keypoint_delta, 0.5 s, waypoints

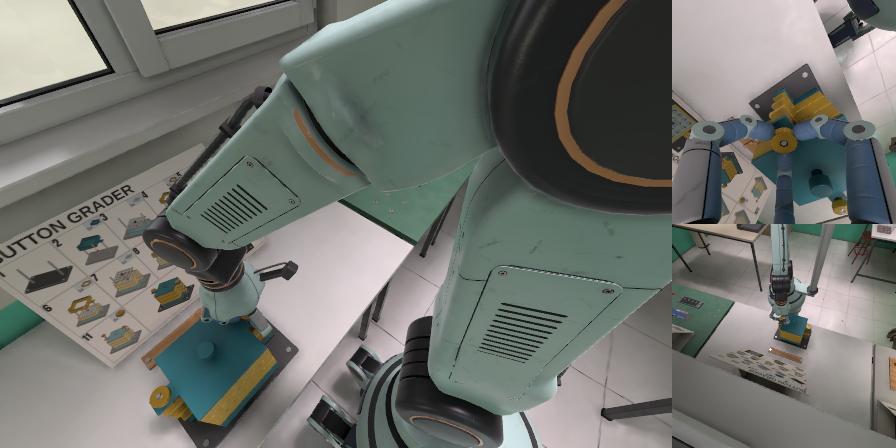R -158 487 193, 0 100 0, -22 0 -97, 23, tips 0 -20 131, 17 9 132, -16 10 132. Base. Camera 631, 0 77 64, 100 0 0

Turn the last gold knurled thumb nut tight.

R500500500517500465483500535t500502499i494498497m503497498 B500500500
